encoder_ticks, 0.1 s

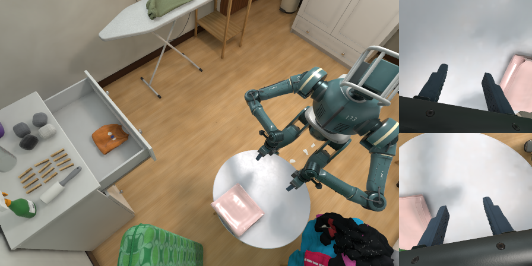R joints 59 35 -68 112 -122 98 158, 439 -122 868, 18 -1 -98, -98 0 -18, 54. L joints 66 35 -77 111 -119 93 161, 440 111 867, 18 1 -98, 98 -1 18, 54. Torso joints 376. Base. Camera 1080 23 2134, -32 -35 -88, -76 64 2
2719,2446,1272,3318,655,3161,3847,54,2797,2443,1177,3306,697,3107,3884,54,376,0,0,2048

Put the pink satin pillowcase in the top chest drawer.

2723,2446,1277,3321,660,3167,3847,54,2802,2443,1180,3308,702,3112,3884,54,351,0,0,2048
